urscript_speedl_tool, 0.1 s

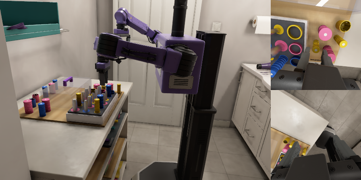R -90 204 1400, 0 100 0, 84 0 55, 94. L -172 369 1122, 0 100 0, 21 0 98, 34. Camera 1266, 1 34 94, 100 -4 0

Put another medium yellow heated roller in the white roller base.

speedl(in_tool([0.000, 0.000, 0.000, 0.00, 0.00, 0.00]), a=5) # right
rq_move(0) # right
speedl(in_tool([0.000, 0.002, 0.035, 0.00, 0.00, 0.00]), a=5) # left
rq_move(163) # left
